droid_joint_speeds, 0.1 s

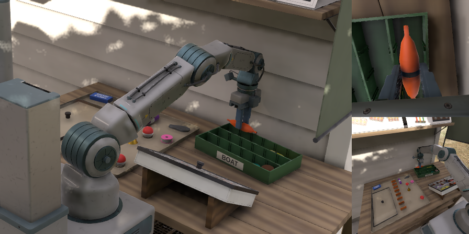R joints 11 61 17 48 -16 72 -79, 751 -50 81, 0 0 -100, 99 -16 0, 27. Torso joints 477. Base. Camera -867 -867 895, 76 51 -41, 58 -81 7

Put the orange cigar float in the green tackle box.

[0.01, 0.09, -0.02, 0.09, -0.02, -0.19, 0.01, 0.80, 0.000, 0.000, 0.000, 0.00]
